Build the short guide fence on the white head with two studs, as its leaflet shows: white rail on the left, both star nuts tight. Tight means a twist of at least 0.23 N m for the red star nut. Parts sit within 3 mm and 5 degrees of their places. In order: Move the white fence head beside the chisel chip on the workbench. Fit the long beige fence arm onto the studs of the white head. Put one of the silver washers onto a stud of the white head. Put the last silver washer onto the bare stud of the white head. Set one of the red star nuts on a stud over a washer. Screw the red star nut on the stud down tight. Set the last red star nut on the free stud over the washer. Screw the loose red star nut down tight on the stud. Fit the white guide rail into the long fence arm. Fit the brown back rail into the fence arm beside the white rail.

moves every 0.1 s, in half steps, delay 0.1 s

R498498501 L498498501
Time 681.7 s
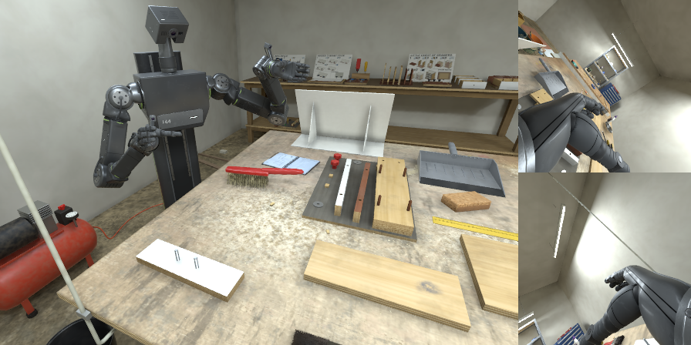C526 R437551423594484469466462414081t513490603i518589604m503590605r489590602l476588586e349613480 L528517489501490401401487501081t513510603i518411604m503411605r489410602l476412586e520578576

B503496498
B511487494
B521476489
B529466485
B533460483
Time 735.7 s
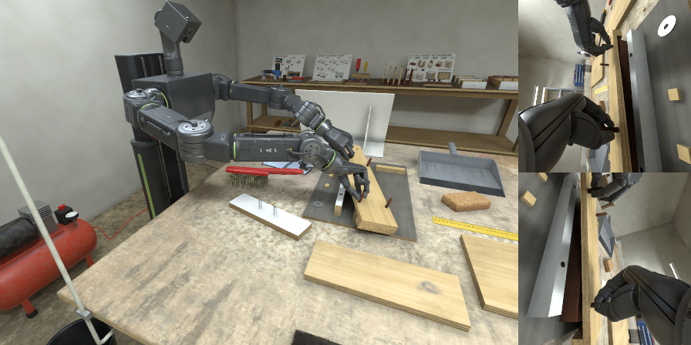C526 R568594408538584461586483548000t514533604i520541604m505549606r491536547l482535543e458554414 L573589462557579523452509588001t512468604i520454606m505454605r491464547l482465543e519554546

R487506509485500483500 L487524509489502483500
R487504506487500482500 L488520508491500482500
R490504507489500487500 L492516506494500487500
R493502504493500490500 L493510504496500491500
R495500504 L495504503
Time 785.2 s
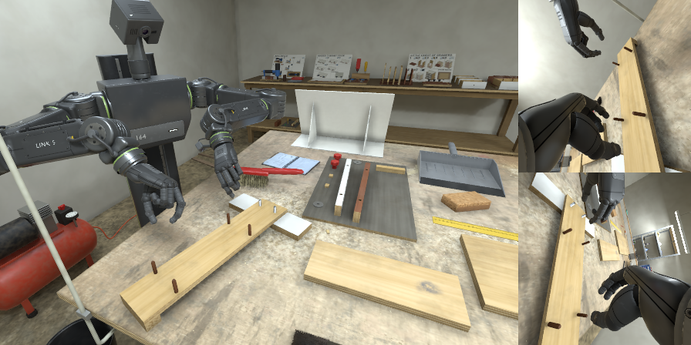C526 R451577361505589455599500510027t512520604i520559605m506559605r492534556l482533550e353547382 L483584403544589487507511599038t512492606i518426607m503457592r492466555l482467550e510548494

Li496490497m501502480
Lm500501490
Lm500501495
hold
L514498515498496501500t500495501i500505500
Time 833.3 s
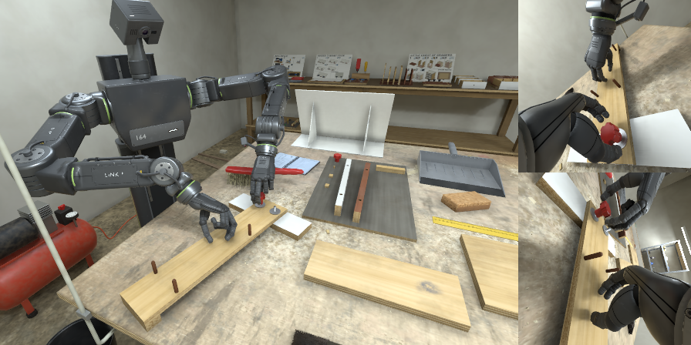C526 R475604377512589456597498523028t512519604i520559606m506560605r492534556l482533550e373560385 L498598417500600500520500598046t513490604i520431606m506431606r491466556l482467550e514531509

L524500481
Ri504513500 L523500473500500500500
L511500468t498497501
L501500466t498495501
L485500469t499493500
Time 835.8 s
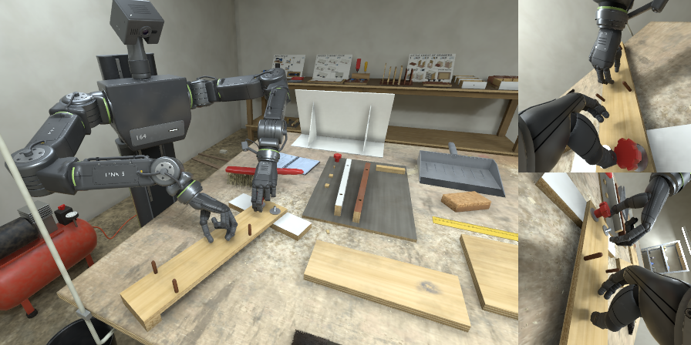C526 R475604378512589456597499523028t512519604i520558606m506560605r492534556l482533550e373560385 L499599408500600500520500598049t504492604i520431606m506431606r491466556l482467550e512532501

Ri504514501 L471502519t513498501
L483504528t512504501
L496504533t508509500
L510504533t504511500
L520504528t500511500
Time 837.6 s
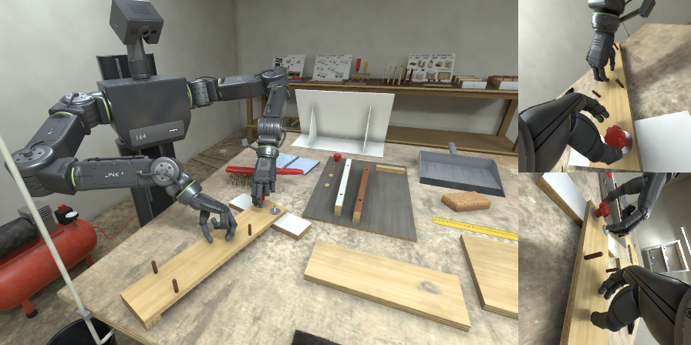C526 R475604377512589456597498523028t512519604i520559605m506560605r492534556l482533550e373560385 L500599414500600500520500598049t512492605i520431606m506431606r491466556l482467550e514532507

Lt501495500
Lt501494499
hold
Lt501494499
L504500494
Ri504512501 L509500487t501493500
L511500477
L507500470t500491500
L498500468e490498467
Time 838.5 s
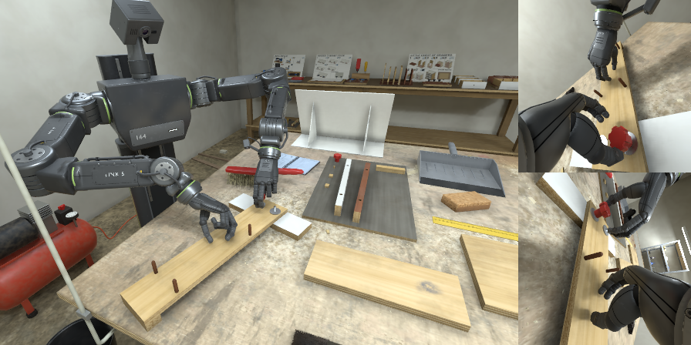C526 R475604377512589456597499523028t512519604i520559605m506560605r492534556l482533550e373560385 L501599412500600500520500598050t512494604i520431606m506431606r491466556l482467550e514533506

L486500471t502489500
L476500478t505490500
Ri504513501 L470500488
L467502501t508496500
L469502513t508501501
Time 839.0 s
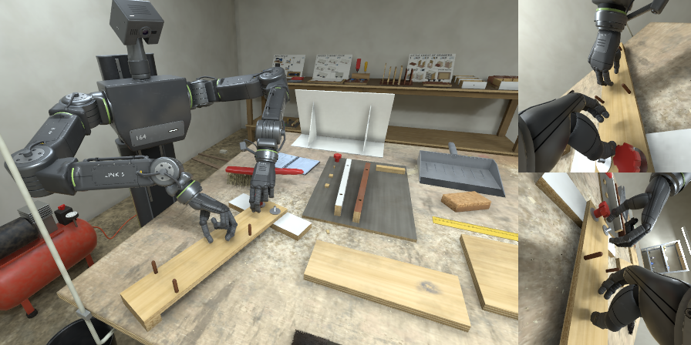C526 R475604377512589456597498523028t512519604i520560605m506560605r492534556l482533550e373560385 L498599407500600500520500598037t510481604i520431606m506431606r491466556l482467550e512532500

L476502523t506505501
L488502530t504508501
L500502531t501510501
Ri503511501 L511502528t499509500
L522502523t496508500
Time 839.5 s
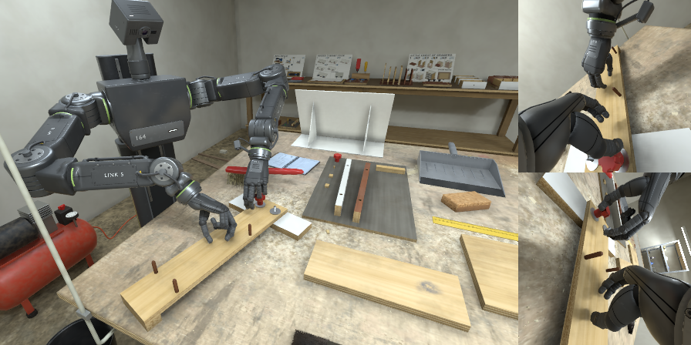C526 R474604377512589456597498523029t512519604i520561605m506560605r492534556l482533550e373560385 L494599412500600500520500598041t519485605i520431606m506431606r491466556l482467550e513530503

Ri503510501 L531502514t494508500
L532500502t493506500
L530500490t492503500
L524502481
Ri503510502 L515500472t494496500e494504474
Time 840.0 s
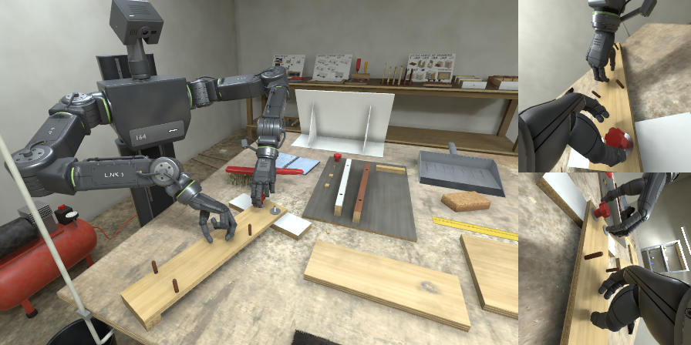C526 R475604377512589456597498523029t512519604i520560605m506560605r492534556l482533550e373560385 L500599413500600500520500598053t514497605i520431606m506431606r491466556l482467550e514532506

L503500470t495494500
L490500470t497492500
L480500477t500491500
L471500485t503491500
L468500498t507491500
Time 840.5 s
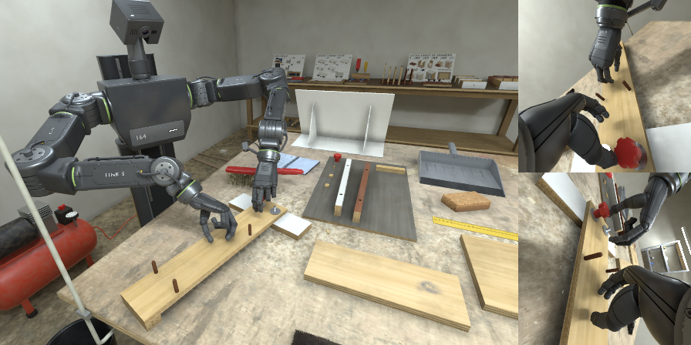C526 R475604378512589456597498523028t512519604i520559606m506560605r492534556l482533550e373560385 L500599408500600500520500598050t504493604i520431606m506431606r491466556l482467550e512532501

L467502510t509494500
Ri504512501 L472502520t512499501
L483504528t511505501
L496504533t508509501
Ri503511500 L510504533t504511501e506494526
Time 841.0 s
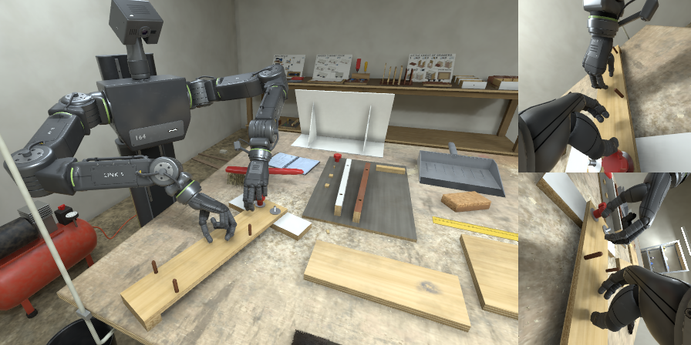C526 R474604377512589456597498523029t512519604i520560606m506560605r492534556l482533550e373560385 L494599410500600500520500598037t516480603i520431606m506431606r491466556l482467550e512530501

Ri503510500 L511502532t500511501
L502502532t497510501
L506500530t495508501
L520500522t495501500
L529500515t496497500
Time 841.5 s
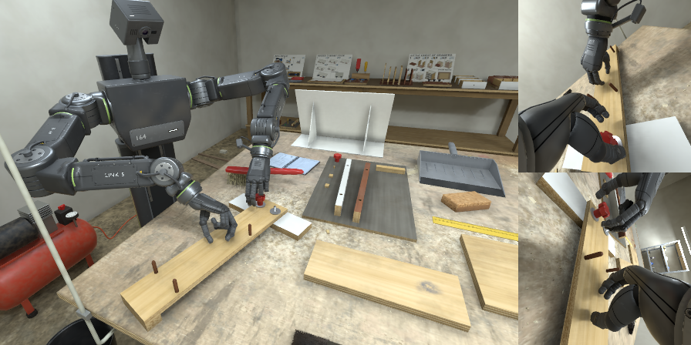C526 R475604377512589456597498523029t512519604i520560605m506560605r492534556l482533550e373560385 L496599417500600500520500598050t516494605i520431606m506431606r491466556l482467550e514529507

hold
L511500504
Ri503510502
hold
hold
hold
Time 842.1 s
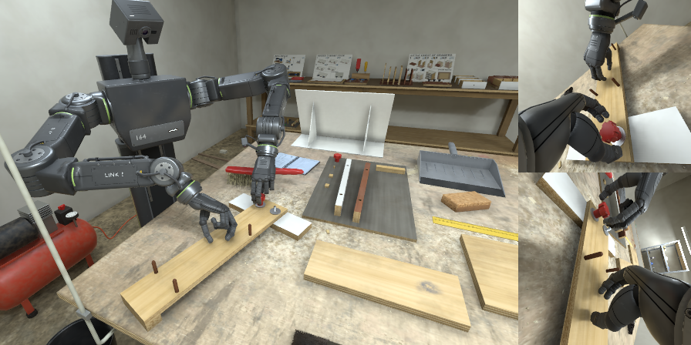C526 R475604377512589456597498523028t512519604i520560605m506560605r492534556l482533550e373560385 L499599418500600500520500598047t513491605i520431606m506431606r491466556l482467550e514530510

Ri503510501
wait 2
L499502498
L501506497499494498500
L501506497502466499500e496488493
L500504500502434499500e496486491
L500500500500408500500
L499498498497394499500
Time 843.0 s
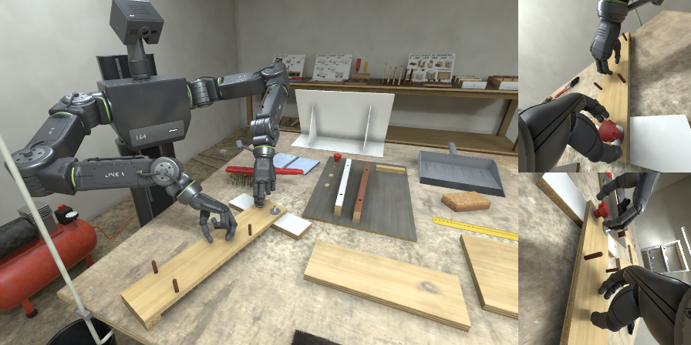C526 R475604377512589456597498523028t512519604i520560605m506560605r492534556l482533550e373560385 L499600418500600502497498600047t513491605i520431606m506431606r491466556l482467550e514529509

L500496496496388497500
L502498495496386497500e483500437
L501498497498384496500e472490420
L499498498499386498500e460472408
L500498500501386497500e440450396
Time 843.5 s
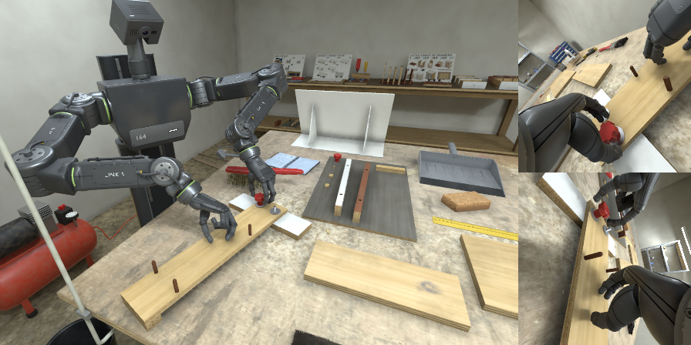C526 R475604377512589456597498523028t512519604i520560605m506560605r492534556l482533550e373560385 L499600417499600500424499565047t513491605i520431606m506431606r491466556l482467550e511529500

L500500500501388497500e425438392
L501498502501416497500e434450416
L501496502501452497500
Ri503509501
L501498502502494499500
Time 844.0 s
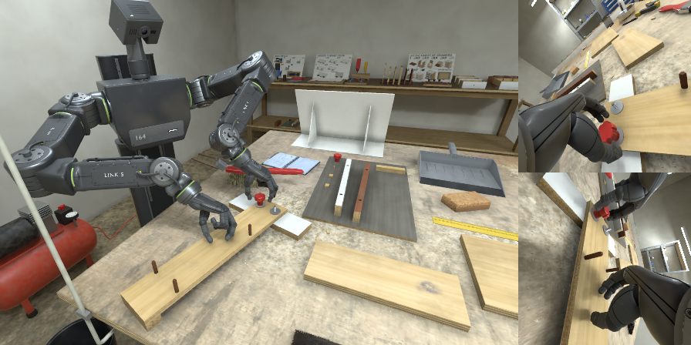C526 R474604377512589456597498523029t512519604i520560605m506560605r492534556l482533550e373560385 L499600417500600499400500510047t513490605i520431606m506431606r491466556l482467550e500519482

hold
hold
Lt500496500i500504500m500505500
Lt500495500i500505500
Li500505500m500506500
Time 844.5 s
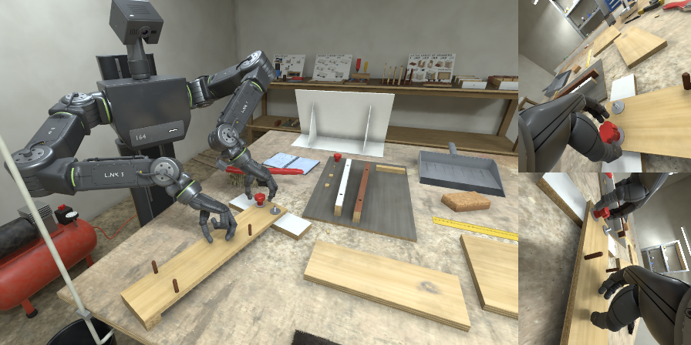C526 R475604377512589456597498523028t512519604i520560605m506560605r492534556l482533550e373560385 L499600417500600500400500508043t513489605i520433606m506433606r491466556l482467550e499519481

Lt500496500i500506500m500506500
Lt500496500i500506500m500506500
Lt500496500i500507500m500506500
Lt500495500i500507500m500506500
Ri503508501 Lt500495500i500507500m500506500
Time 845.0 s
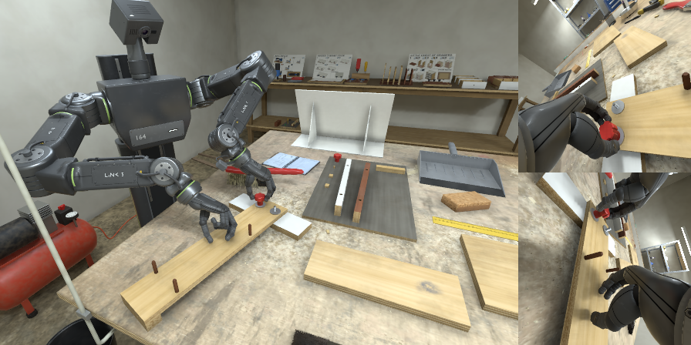C526 R475604377512589456597498523028t512519604i520560605m506560605r492534556l482533550e373560385 L499600417500600500400500508028t513482605i520442606m506442606r491466556l482467550e499519481

Ri503508502 Lt500495500i500502499m499500499
Lt500492498i499507498m499505498r500500499l500500499
Lt501481494i498512496m499511495r500500497l500500498
Lt503472489i497518494m499516493
Lt503472489l500500498
Lt503472489i497518494m500516494r500500498l501500498
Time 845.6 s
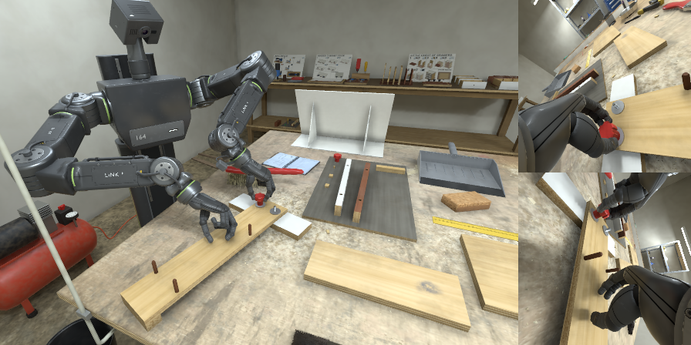C526 R475604377512589456597498523028t512519604i520559606m506560605r492534556l482533550e373560385 L499600417500600500400500508021t514478604i520446606m504444605r491466553l482467548e499519481

L501500502t502472489r500500498
Ri504509500 Lm500516493r500500498l501500498
Lt501472489r500500498l500500498
hold
L501500502500502500500i498516494r500500498l500500498
Ri503508501 L501500502500534500500
L501500502500574500500
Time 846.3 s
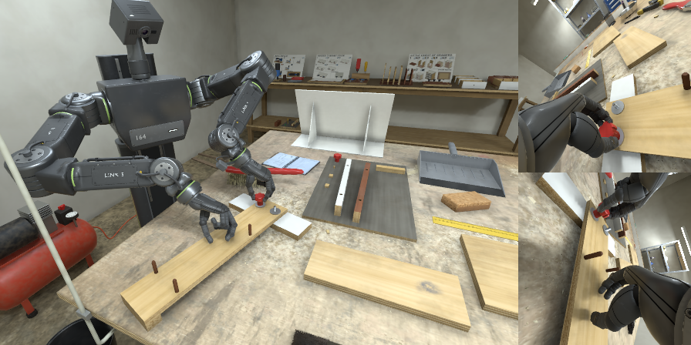C526 R475604377512589456597498523029t512519604i520560605m506560605r492534556l482533550e373560385 L499600417500600500400500510020t514478604i521448606m505445605r492466549l482467544e499519481

L498500501501606502500i496514495r500499499l500499499e553518581
L501500502501620502500e563536601
Ri502507502 L501500502498624501500e564556607
L502500504498626501500
L502500504498624501500t499472489r500499499l500499499e535540581
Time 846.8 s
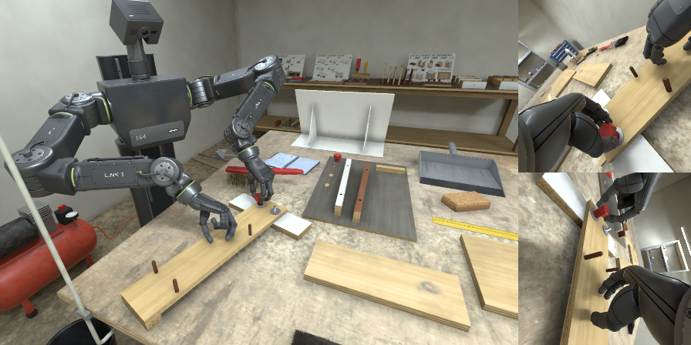C526 R475604377512589456597498523028t512519604i520560605m506560605r492534556l482533550e373560385 L499600417500600501436499577019t515478604i520448606m504445605r492466548l482466543e509523497

L502502504498620501500
L504500503498616501500
L504500500496610500500e513548522
L504500500496602502500
L504500500495588503500
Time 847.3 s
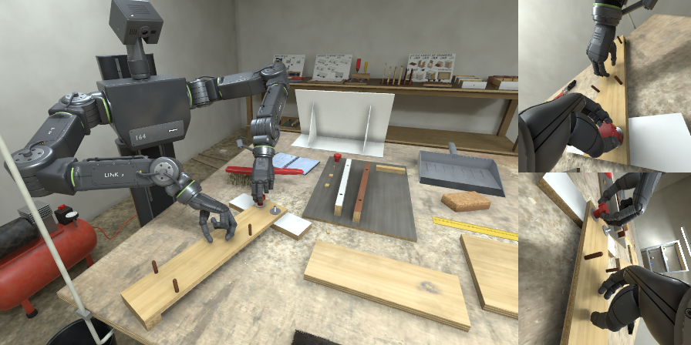C526 R475604377512589456597498523029t512519604i520560606m506560605r492534556l482533550e373560385 L498600418501600502517498599019t515478604i520448606m504445605r492465547l482465542e514529508

Ri503507501 L504500498497576504500t498472489m500514494r499499500
L504500498496568502500
L502500499498566501500
L502500499498564501500t497472489
Ri503506500 L501500497498558501500
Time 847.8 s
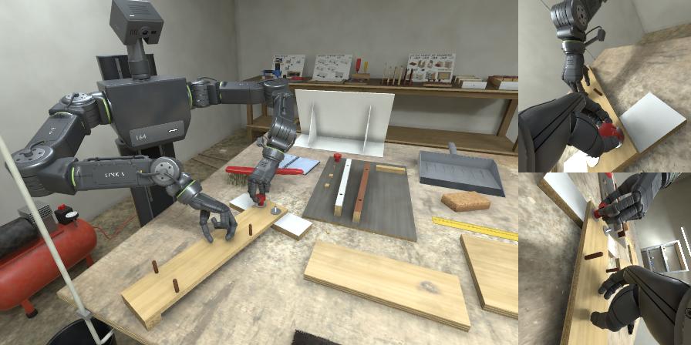C526 R475604377512589456597498523029t512519604i520560606m506560605r492534556l482533550e373560385 L499600418501600500566499576019t515478604i520448606m504445605r491464547l482465542e515541507

L501500497501538502500
L501498497500520500500
Lt496472489
hold
hold
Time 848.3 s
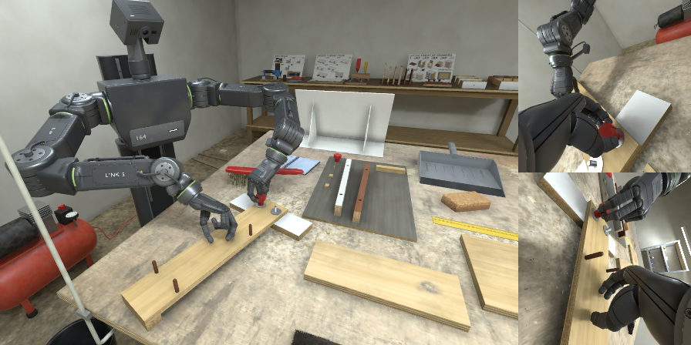C526 R475604377512589456597498523029t512519604i520560605m506560605r492534556l482533550e373561385 L499600418500600500580500559019t514478604i520448606m504445605r491464547l482465542e514545502

Ri504505502
hold
hold
Lt496472489m501515494
hold
Ri503505501
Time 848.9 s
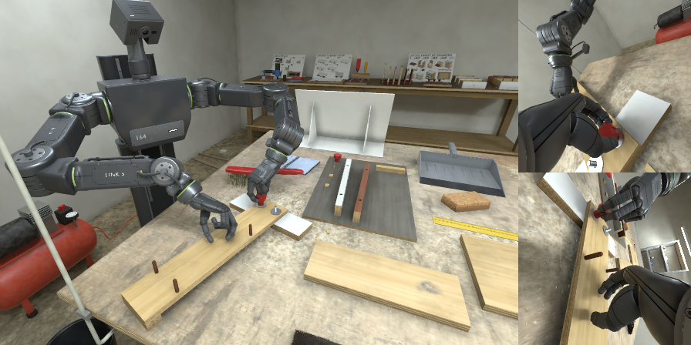C526 R475604377512589456597498523028t512519604i520560606m506560605r492534556l482533550e373560385 L499600418500600500580500559020t513478604i520448606m505445605r491464547l482465542e514545502

hold
hold
L500500496500518500500
Ri503505500 L500500496500536500500
L500500496500550500500e483508452
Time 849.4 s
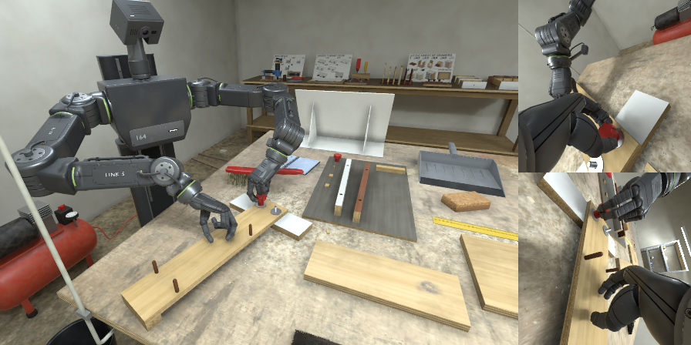C526 R475604377512589456597498523028t512519604i520560606m506560605r492534556l482533550e373560385 L499600418500600500583500555020t512479604i520448606m506445606r491464547l482465542e514545502

L500500496500554500500
Ri503504501 L500500496500554500500e478494442
L500498496500552500500e476488443
L500498496500538500500
hold
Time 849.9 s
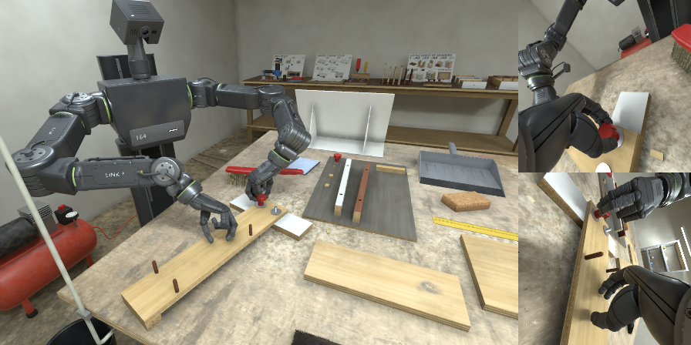C526 R475604377512589455597498523029t512519604i520560605m506560605r492534556l482533550e373560385 L499600418500600500598500520020t512479604i520448606m506445606r491464547l482465542e510545492

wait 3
Ri503504501
hold
hold
Lt498485496i499507498m500508497
Ri503503501 Lt500499500i500501500m500501500
Lt500501500i500499500m500499500
Lt499501500i499498500m500498500
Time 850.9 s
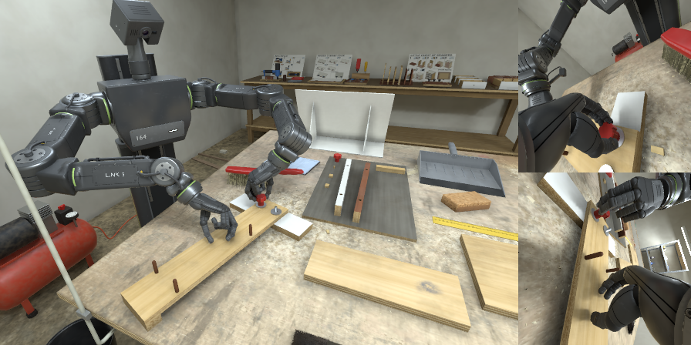C526 R475604377512589456597498523029t512519604i520560605m506560605r492534556l482533550e373561385 L499600418500600500599500515022t513480605i521447606m506444606r491464547l482465542e509544490

L498500496t499501500i499498500m500498500
Lt499502500i499498500m500497500
Lt500507499i499490499m500493499r500502502l500501503
Lt500510499i499486498m500492499r501502503
Lt500505500i500490499r500501506l501502505
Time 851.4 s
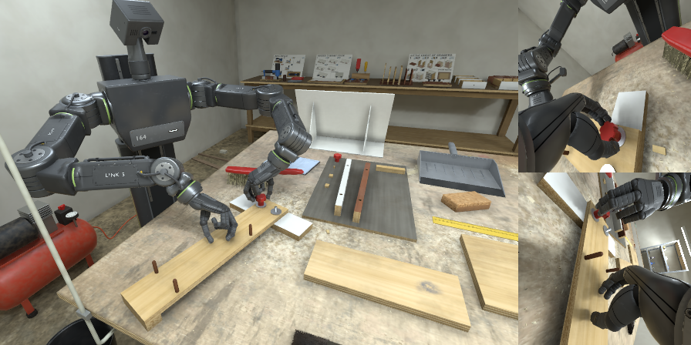C526 R475604377512589456597498523028t512519604i520560605m506560605r492534556l482533550e373561385 L499600418500600500599500515035t512486604i519439606m506438605r491465548l481465544e509544489

Lt500501500i500497500l500501502
Lr500500503l501502503
Lr500500502l501501502
Lt500499500
Lr500500501
Li501501500r500500501l500500501
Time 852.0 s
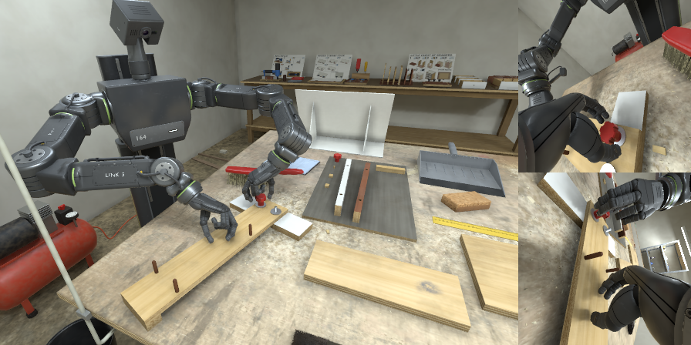C526 R475604377512589456597498523028t512519604i520560605m506560605r492534556l482533550e373561385 L499600418500600500599500515042t512488604i520433605m506434605r491466555l482468549e509544489

Ri503503502
hold
Ll500499501
hold
Ri503504500 L500500500
Ri503505500 L502500499500494500500
L502500499500460500500
Re504504503 L500500500500420500500e529484568
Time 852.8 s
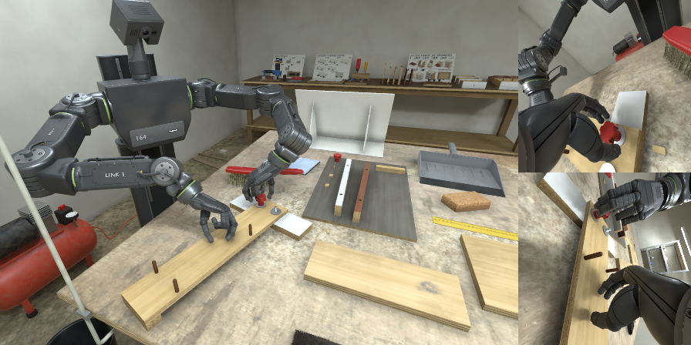C526 R475604377512589456597498523028t512519604i520560606m506560605r492534556l482533550e373561385 L499600418500600500598500517042t512488604i520434605m506434605r491466555l482467550e509544489

Ri503504501 L500500500500392500500
L501498502498380501500e527456587
L498498501496376502500
Ri502504501 L497498499496378502500
L496496500496388502500
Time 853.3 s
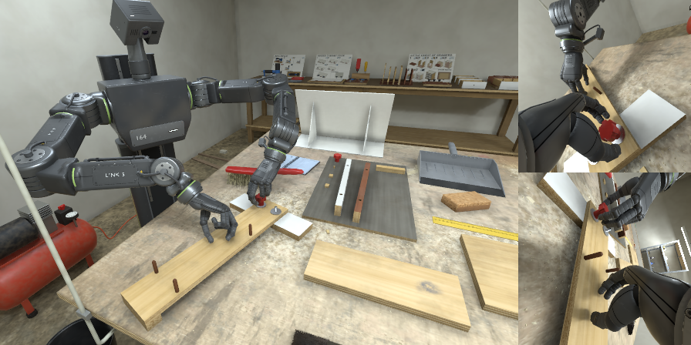C526 R475604377512589456597498523028t512519604i520559605m506560605r492534556l482533550e373561385 L500600418501600502556498583042t512488604i520434605m506434605r491466555l482467550e514538505

L496496500496400502500e480406496
L496498502498408501500e486446489
L496498502498402501500e498494496
L499498498497390499500
L505496496496380497500
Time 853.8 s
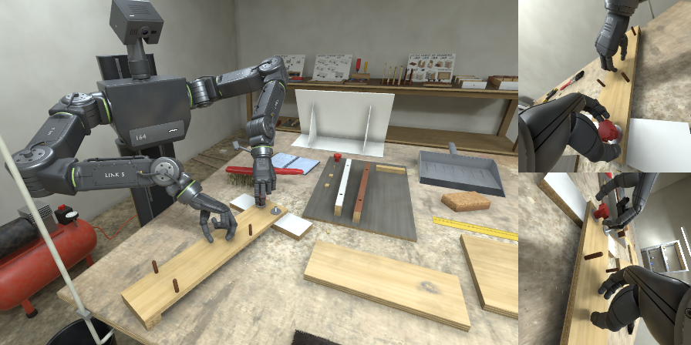C526 R475604377512589456597498523028t512519604i520560606m506560605r492534556l482533550e373561385 L499601418499600502484498599042t512488604i520434605m506434605r491466555l482467550e512524507

Ri503504500 L504496494496386497500
L500496496496420497500
hold
hold
L501500502
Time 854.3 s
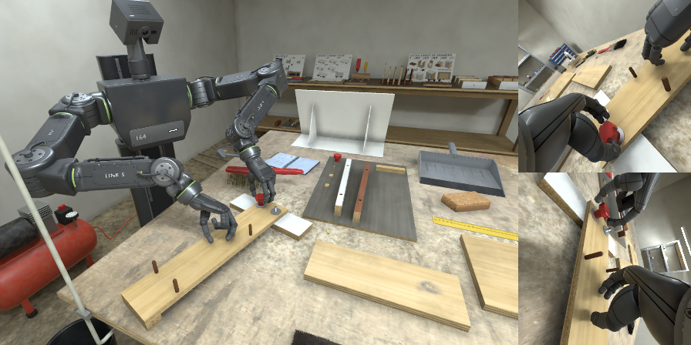C526 R475604377512589456597498523029t512519604i520560605m506560605r492534556l482533550e373561385 L500600417500600500431500573042t512488604i520434605m506434605r491466555l482467550e511527500

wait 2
Lt500495500i500505500m500505500
Ri502503502
Lt500495500i500505500m500505500
Lt500496500i500505500m500505500
Lt500496500i500505500m500505500
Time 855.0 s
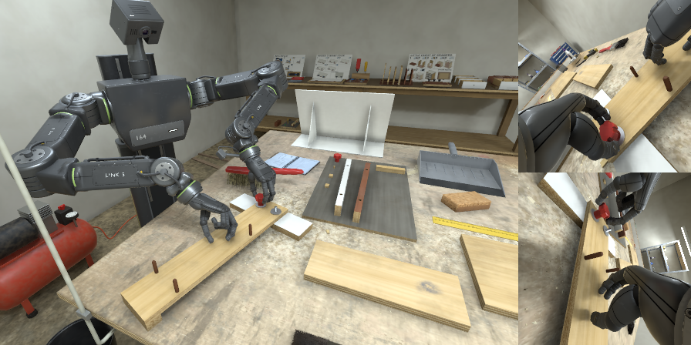C526 R475604377512589456597498523028t512519604i520560605m506560605r492534556l482533550e373561385 L500600417500600500430500572033t512484604i520439605m506438605r491466555l482467550e511527499

Ri503503501 Lt500496500i500505500m500505500
Lt500496500i500505500m500505500
Lt501495499i499503499m499503499l500500499
Lt502484496i498508498m499507497r500500498l500500498
Lt503473490i498513495m499512494
Lt503472489i498514495m499513494r500500498l501500498
Lt503472489i498515495m499514494r500500498l501499498
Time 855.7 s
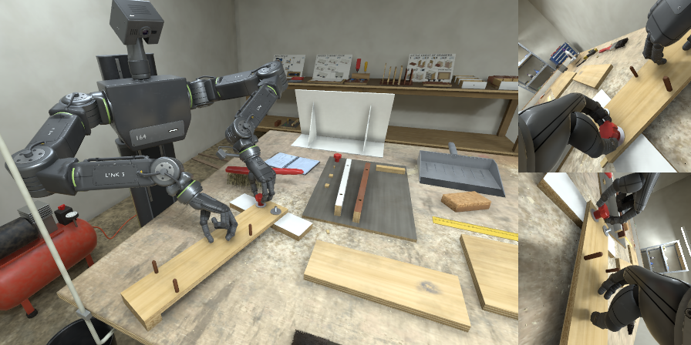C526 R475604377512589456597498523028t512519604i520559606m506560605r492534556l482533550e373561385 L500600417500600500430500572023t513479604i520444605m505444605r491466554l482467549e511527499

Ri502504500 Lr500500498
Lr500500498l500500498
Lt502473489m501514494r500500498l500500498
hold
L500498500500508500500r500500498l500500498
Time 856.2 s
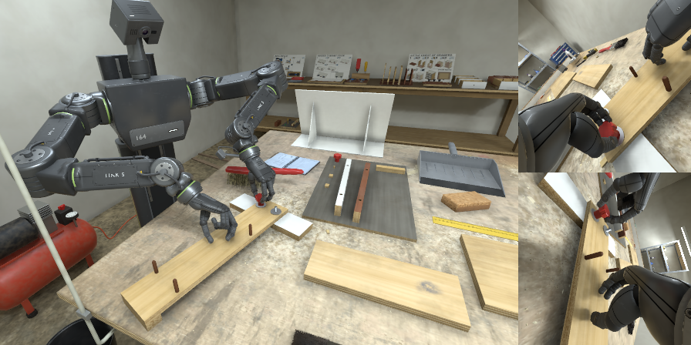C526 R475604377512589456597498523029t512519604i520560605m506560605r492534556l482533550e373561385 L500600417500600500430500572021t513478604i520445605m505444605r492466551l482466546e511527499

Ri503503501 L500500500500546500500t500477492i498512497m500512496r500499498e508500525
L500500500500586500500t500480493i498510497m500511496r500499498l500499498
L499500503500608500500r500499498e511490550
Ri503502501 L499500503500614500500t500476491i498512496m500513495
L501500502498610501500t501473489i498514495m500514494r500499499e508510525
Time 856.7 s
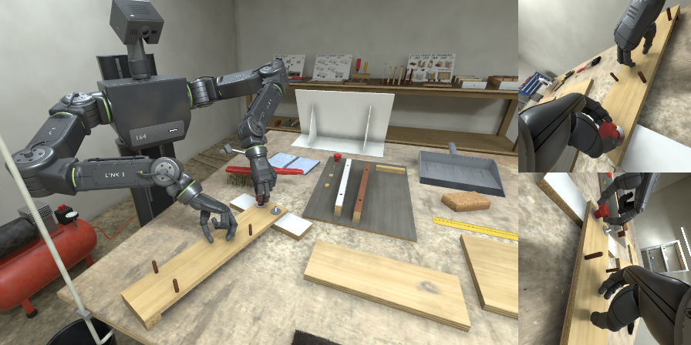C526 R475604377512589456597498523028t512519604i520560605m506560605r492534556l482533550e373561385 L499600418500600501471499596021t513478604i520445605m505444605r492465548l482465543e513527505

L502500499498604501500e516558523
Ri502503501 L502498499496598502500
L500498500496588502500
L500498500497578504500
L497498499497570504500
